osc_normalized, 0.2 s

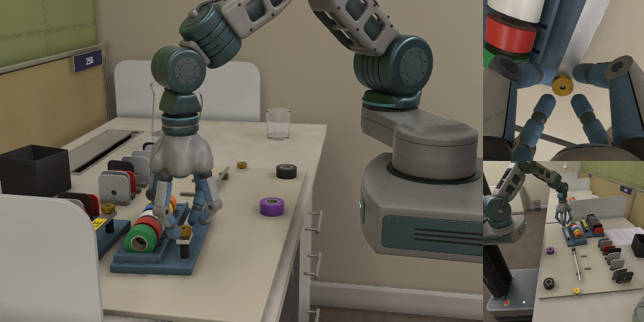R 465 153 91, 0 0 -100, -96 26 0, 35, tips 0 -28 157, 28 0 157, 0 27 157, -28 0 158. Base. Camera 138 1038 480, 24 -93 -29, -97 -24 -1

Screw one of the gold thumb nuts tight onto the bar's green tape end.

[-0.002, -0.002, -0.002, 0.003, 0.002, 0.605, 0.56, 0.000, 0.000, 0.000, 0.000, 0.000, 0.000, 0.000, 0.000, 0.000, 0.000, 0.000, 0.000, 0.000, 0.000, 0.000]
